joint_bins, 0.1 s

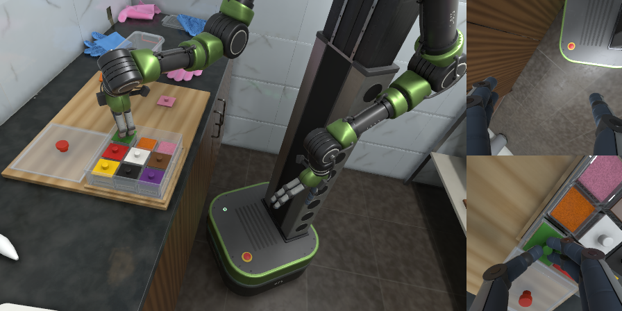R joints -26 23 75 -40 -105 -84, 566 -58 945, 0 0 -100, -21 98 0, 4, tips 0 -10 144, 12 12 146, -12 11 146. L joints 2 -50 111 -1 -80 -2, 122 222 787, 38 0 -93, -93 0 -38, 126, tips 0 75 145, 12 -74 147, -12 -74 147. Torso joints 745. Base. Camera 597 633 1537, -35 -61 -71, -91 39 12

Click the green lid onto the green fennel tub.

128 128 128 128 128 128 11 128 126 128 128 130 128 128 130 128 128 128 128 128 128 128 255 128 128 128 128 128 128 128 128 128 128 128 128 128
